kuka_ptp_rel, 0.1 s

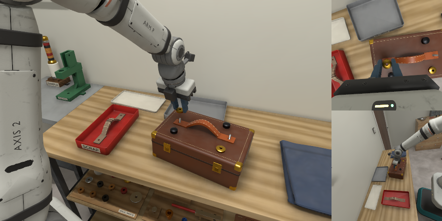R joints 0 11 115 0 35 0, 568 2 977, 32 0 -95, 1 -100 1, 26. Torso joints 423. Camera 58 -292 1355, 68 48 -56, 56 -83 -1

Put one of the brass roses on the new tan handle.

PTP_REL {A1 0.06, A2 0.61, A3 0.57, A4 0.02, A5 -1.17, A6 -0.06}
GRIP(0.5)
